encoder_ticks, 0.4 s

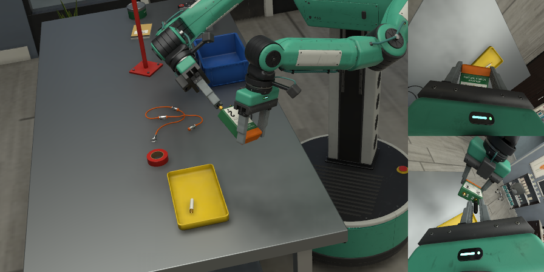R joints 60 37 -40 84 -88 61 -93, 761 -168 244, 43 77 -47, 64 11 76, 16. L joints 79 -8 -49 44 -135 92 110, 798 -65 186, 26 -12 -96, 90 -33 28, 65. Torso joints 608. Camera 1951 413 1077, -72 -38 -58, -40 91 -11
2728,2465,1598,3000,1045,2744,993,16,2942,1962,1490,2553,516,3100,3296,65,608

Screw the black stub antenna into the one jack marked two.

2728,2465,1598,3001,1044,2745,968,0,2942,1962,1490,2554,517,3100,3296,55,608
